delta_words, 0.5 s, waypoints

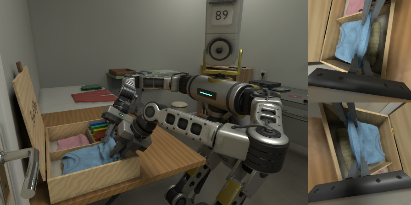R -173 346 695, -31 76 -57, -75 -56 -35, 8. L -126 347 595, -64 75 14, 74 57 35, 11. Base. Camera 423, 0 27 96, 100 -1 0

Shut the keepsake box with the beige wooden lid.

R left 9 up 6 near 4 tipaway 0 open 31 L left 8 up 6 near 3 tipaway 0 open 29 B500500500
